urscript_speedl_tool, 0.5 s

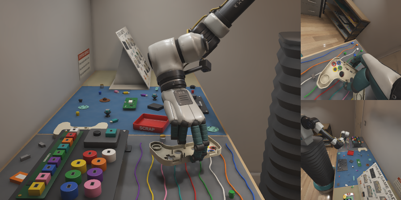R 88 306 580, 0 100 1, 37 1 -93, 52, tips 15 13 125, 24 80 125, 6 80 125, -10 42 56, -22 41 51. Base. Camera 372, 0 31 95, 100 0 0

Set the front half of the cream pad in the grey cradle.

speedl(in_tool([0.028, 0.065, -0.001, 0.00, 0.00, 1.09]), a=5)
rq_move(155)
set_thumb([0.000, 0.000, 0.000])
set_index([0.000, 0.000, 0.000])
set_middle([0.000, 0.000, 0.000])
set_ring([0.000, 0.000, 0.000])
set_little([0.000, 0.000, 0.000])
set_base([0.000, 0.000, 0.000])
